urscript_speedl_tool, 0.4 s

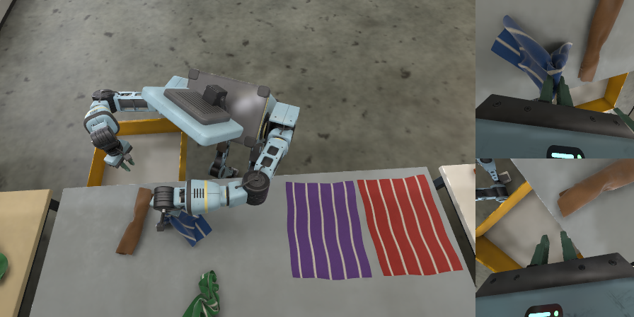R -534 1032 492, 7 99 -13, -37 -9 -93, 24. L -330 1025 286, -22 97 8, -91 -23 33, 9. Base. Camera 2000, -4 89 45, 100 5 0

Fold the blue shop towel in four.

speedl(in_tool([0.000, 0.000, 0.000, 0.00, 0.00, 0.00]), a=5) # right
rq_move(200) # right
speedl(in_tool([0.007, 0.096, -0.019, -0.13, 0.00, 0.00]), a=5) # left
rq_move(243) # left
set_base([0.000, 0.000, 0.000])
